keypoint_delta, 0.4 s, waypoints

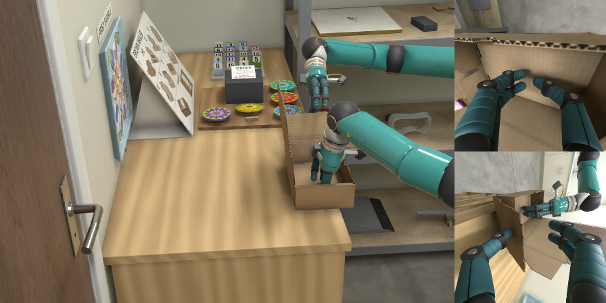R 210 679 1422, -6 43 -90, 6 -90 -43, 59, tips 0 -38 146, 12 38 146, -12 38 146. L 192 778 1245, -14 91 38, -5 38 -92, 11, tips 0 13 144, 12 -15 147, -12 -14 146. Base. Camera 801, -2 48 88, 100 4 0

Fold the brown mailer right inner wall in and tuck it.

R489483558499502510507541514t500507500i500492500m500492500 L499515496502511470504491525t500528506i500500500m500500501 B500500500
